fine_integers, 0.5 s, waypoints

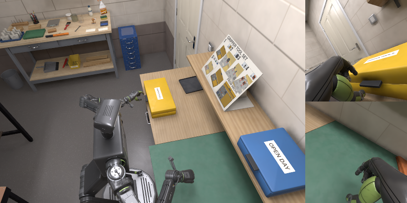R 439 -212 131, 0 21 -98, 100 1 0, 34, tips 15 13 124, 15 81 125, 6 43 74, -10 40 66, -21 39 60. L 272 598 93, 62 31 -72, -53 -51 -68, 26, tips 15 -19 124, 15 -75 126, 6 -43 74, -10 -40 66, -22 -39 60. Base. Camera 207 -699 1397, 8 68 -73, 98 -18 -6
43874,-21207,13145,-20974,-21285,-2210,3409,1465,1289,12447,1520,8065,12541,620,4332,7412,-965,4013,6604,-2137,3926,6003,27236,59806,9284,-22287,10598,-6128,2570,1482,-1873,12438,1492,-7537,12566,643,-4349,7411,-973,-4020,6601,-2168,-3897,5976,0,0,0

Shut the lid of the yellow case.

43870,-21193,13089,-20958,-21262,-2203,4556,1484,531,12449,1517,8863,12543,619,4323,7411,-970,4012,6616,-2119,3928,6008,26810,60029,14021,-22861,11539,-5404,3994,1470,-822,12440,1490,-8520,12560,610,-4374,7382,-992,-4029,6563,-2153,-3895,5929,3,-28,0
